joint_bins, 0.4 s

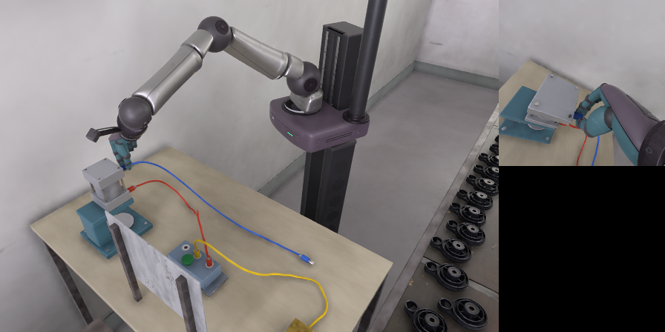R joints 8 59 45 61 105 -86 -65, 694 37 239, 4 1 -100, 24 -97 0, 8, tips 10 34 124, 19 57 126, 6 57 125, -10 43 56, -22 41 51. Torso joints 767. Base. Camera 737 954 861, -35 -72 -60, -89 45 -1

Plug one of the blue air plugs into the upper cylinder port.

129 126 128 131 128 128 128 0 127 122 132 128 130 129 128 130 129 128 128 128 128 128 128 128 128 128 128
